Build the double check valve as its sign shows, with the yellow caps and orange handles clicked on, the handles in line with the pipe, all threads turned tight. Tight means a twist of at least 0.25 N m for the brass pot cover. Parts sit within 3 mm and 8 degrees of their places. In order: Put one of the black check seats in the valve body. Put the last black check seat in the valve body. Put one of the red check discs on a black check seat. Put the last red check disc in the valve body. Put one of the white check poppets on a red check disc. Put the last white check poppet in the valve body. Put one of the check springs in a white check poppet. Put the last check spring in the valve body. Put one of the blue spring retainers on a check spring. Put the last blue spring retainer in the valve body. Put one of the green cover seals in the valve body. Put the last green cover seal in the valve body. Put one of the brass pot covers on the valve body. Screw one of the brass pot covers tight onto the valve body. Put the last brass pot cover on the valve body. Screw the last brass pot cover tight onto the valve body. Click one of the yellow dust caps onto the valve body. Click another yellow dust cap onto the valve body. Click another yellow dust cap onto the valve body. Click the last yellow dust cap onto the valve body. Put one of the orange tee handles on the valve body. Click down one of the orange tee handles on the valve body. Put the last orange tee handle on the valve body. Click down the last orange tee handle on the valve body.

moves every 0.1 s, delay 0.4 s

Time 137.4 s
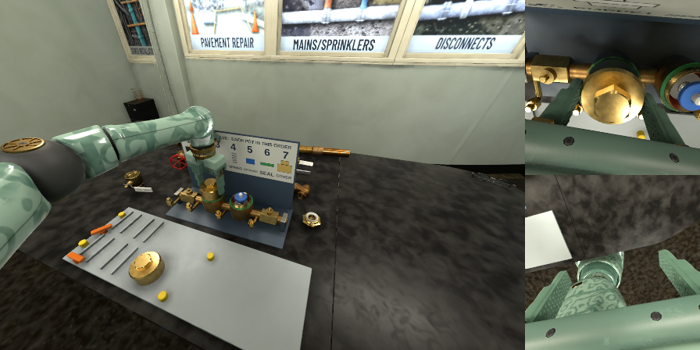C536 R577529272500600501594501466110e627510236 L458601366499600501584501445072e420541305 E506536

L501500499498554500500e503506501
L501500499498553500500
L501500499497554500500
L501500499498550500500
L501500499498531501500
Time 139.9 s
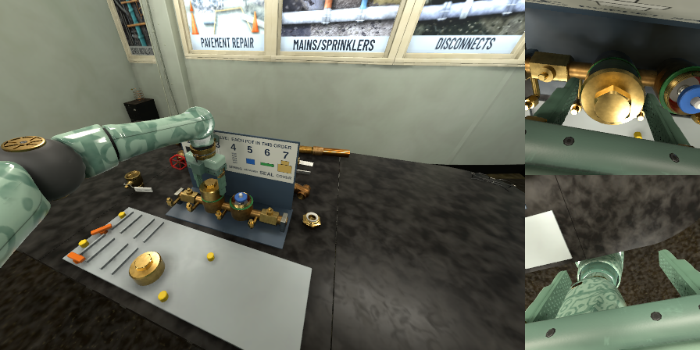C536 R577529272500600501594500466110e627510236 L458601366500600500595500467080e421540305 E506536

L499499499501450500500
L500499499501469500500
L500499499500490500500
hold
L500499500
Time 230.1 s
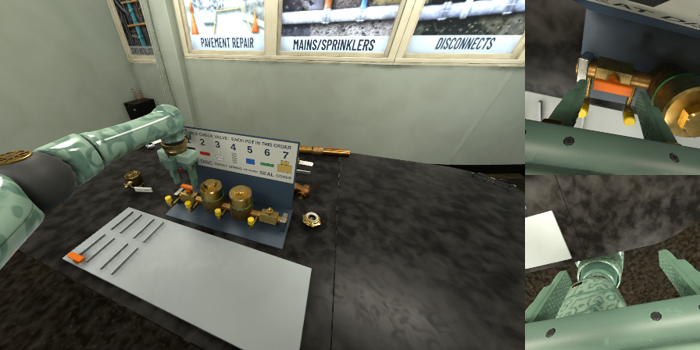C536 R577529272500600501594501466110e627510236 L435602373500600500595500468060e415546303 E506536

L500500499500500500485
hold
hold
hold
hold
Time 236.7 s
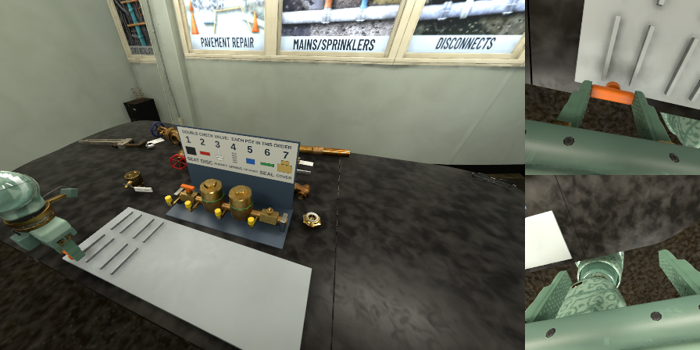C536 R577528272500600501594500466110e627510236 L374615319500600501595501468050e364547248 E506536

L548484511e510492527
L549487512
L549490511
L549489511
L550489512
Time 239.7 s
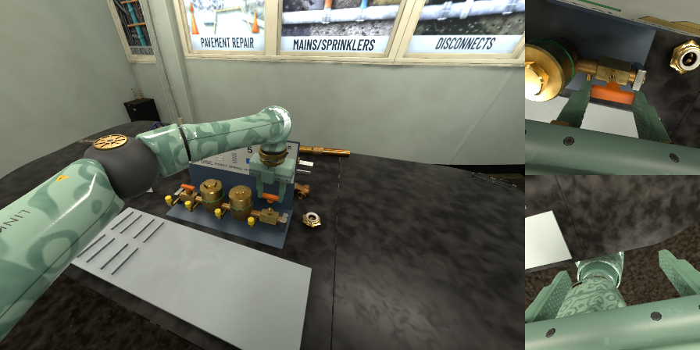C536 R577529272500600501594500466110e627510236 L506596351500600500595500469050e449541307 E506536

L500510499
L500508499
hold
hold
hold
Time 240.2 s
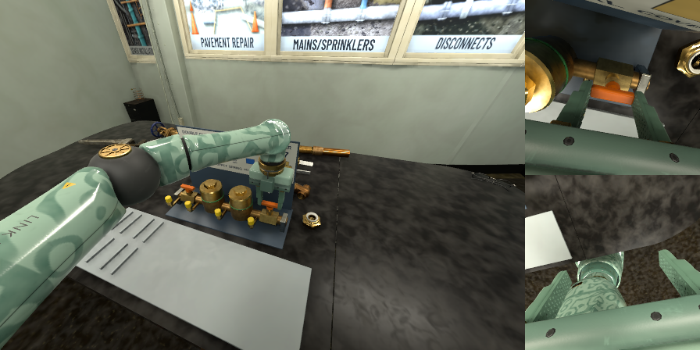C536 R577529272500600501594501466110e627510236 L506604350500600500595500469050e448546307 E506536

L500500499500499500510
hold
hold
hold
L499498500
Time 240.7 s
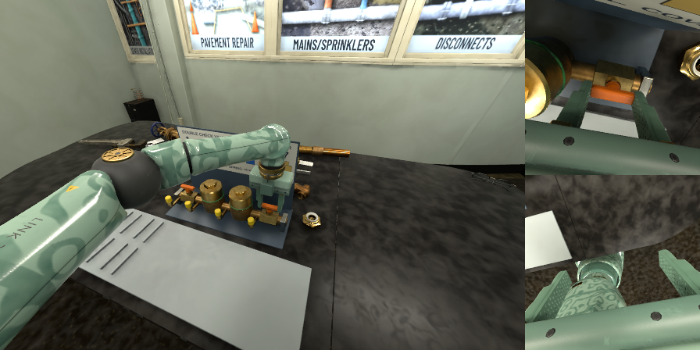C536 R577529272500600501594501466110e627510236 L506606350500600500595500470050e448546307 E506536

L499491500
L500485500
L500490500
L500496500
hold
hold
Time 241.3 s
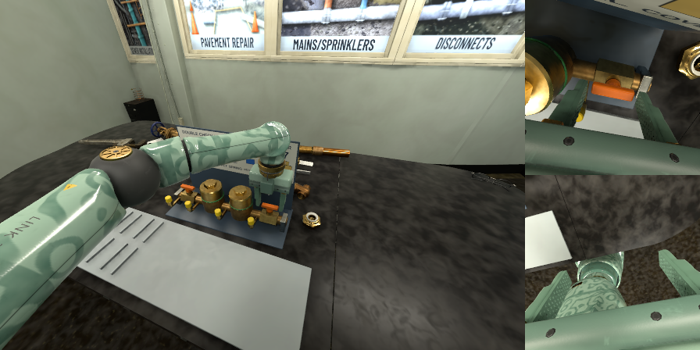C536 R577529272500600501594501466110e627510236 L506604350500600500595500470060e448546307 E506536

L500500499500500500460
L500500499500500500460
L500499500500500500472
L499499500
hold
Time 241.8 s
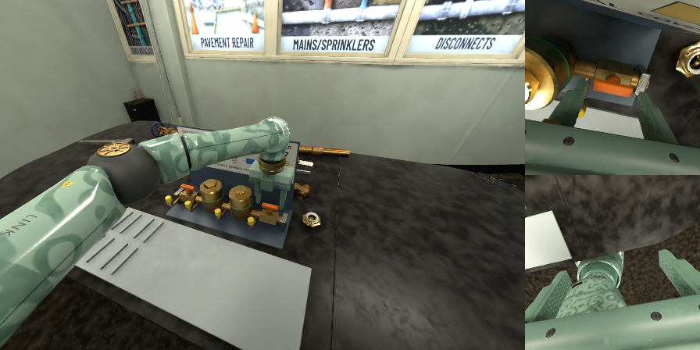C536 R577529272500600501594501466110e627510236 L506602350500600500595500470055e448544307 E506536

L500503499
L500506499
L500504500
hold
hold
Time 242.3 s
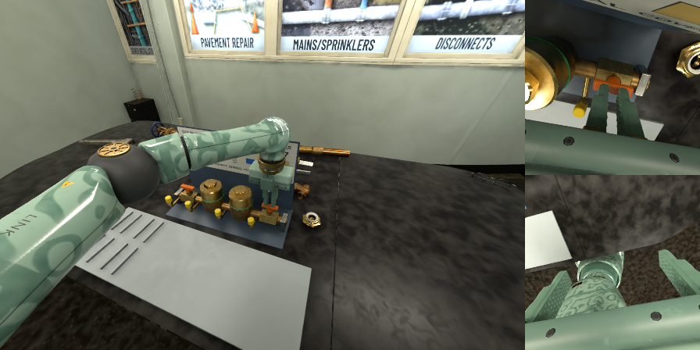C536 R577529272500600501594501466110e627510236 L506603350500600500595500470011e448545307 E506536

hold
L499504500
L499508500
L499510500
L500512500
L500512500
hold
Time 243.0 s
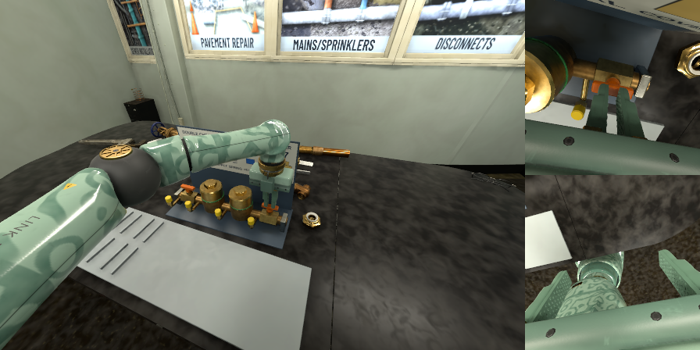C536 R577529272500600501594501466110e627510236 L506604350500600500595500470011e448545307 E506536

hold
L499498500500500501540
L499482500500500501540
L499462497500500500534
L498451491
L496454483e488467497
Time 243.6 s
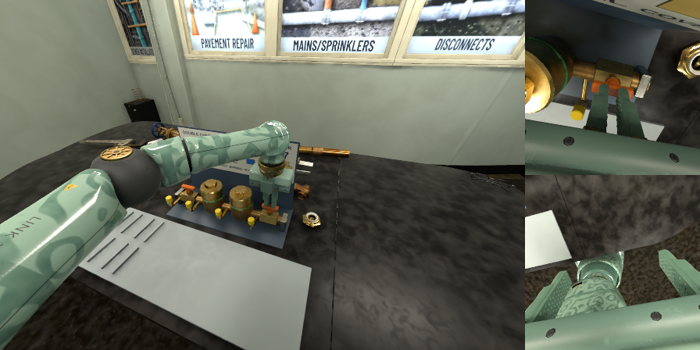C536 R577529272500600501594501466110e627510237 L506604351500600500595500470012e448545308 E506536

L494461475
L492468469
L492473468
L493480474
L495487482
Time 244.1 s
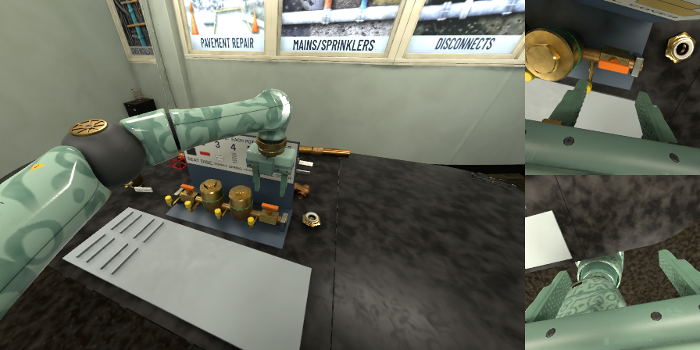C536 R577528272500600501594501466110e627510236 L505585346500600501595500470060e445533307 E506536

L498494490
hold
hold
hold
hold
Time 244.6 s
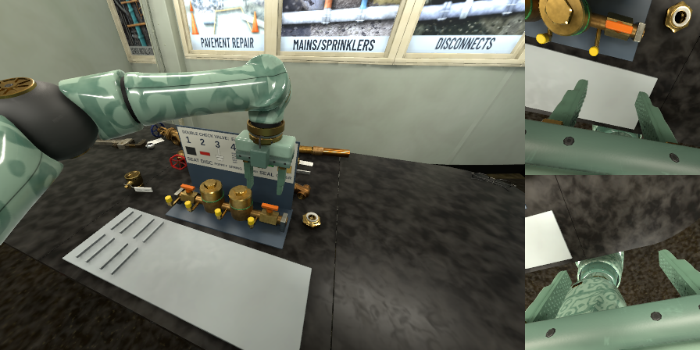C536 R577528272500600501594501466110e627510236 L501572332500600501595500470060e435522304 E506536

hold
hold
hold
hold
hold
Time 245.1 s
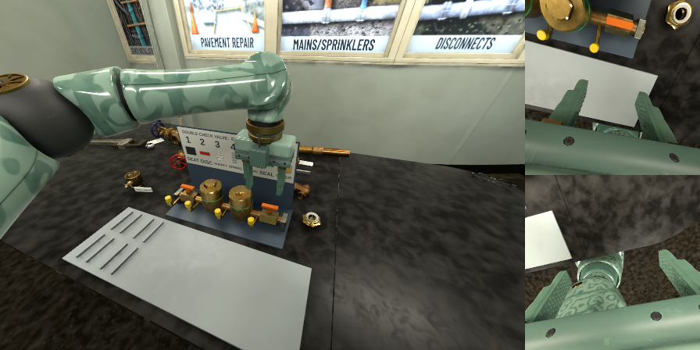C536 R577528272500600501594501466110e627510236 L501572331500600500595500470060e435522304 E506536

hold
hold
hold
hold
hold
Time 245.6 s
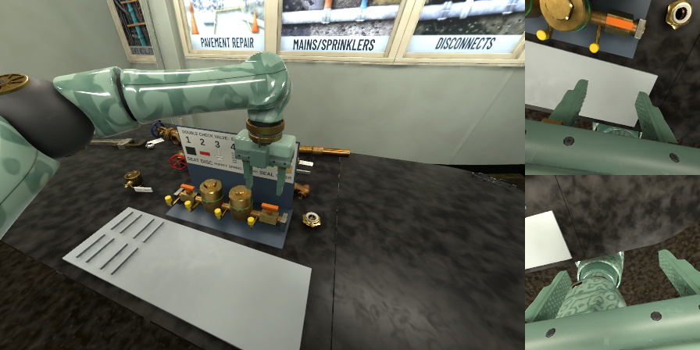C536 R577528272500600501594501466110e627510236 L501572331500600500595500470060e435522304 E506536

done
